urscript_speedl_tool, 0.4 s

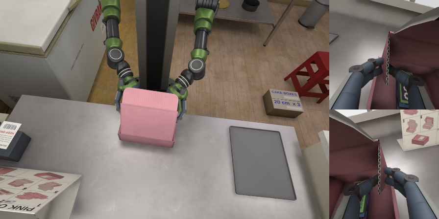R -113 705 407, -8 48 -87, -99 9 14, 0, tips 0 -9 142, 12 7 147, -12 8 144. L 96 704 381, -9 52 -85, -99 -10 5, 0, tips 0 9 142, 12 -8 147, -12 -10 144. Base. Camera 1624, 7 85 52, 100 -8 0

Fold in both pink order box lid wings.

speedl(in_tool([-0.034, 0.010, -0.007, 0.46, 0.61, -0.12]), a=5) # right
rq_move(255) # right
set_thumb([0.000, 0.000, 0.000]) # right
set_index([0.000, 0.000, 0.000]) # right
set_middle([0.000, 0.000, 0.000]) # right
speedl(in_tool([-0.033, -0.013, -0.003, -0.40, 0.53, 0.07]), a=5) # left
rq_move(255) # left
set_thumb([0.000, 0.000, 0.000]) # left
set_index([0.000, -0.002, 0.002]) # left
set_middle([0.000, -0.003, 0.000]) # left
set_base([0.000, 0.000, 0.000])
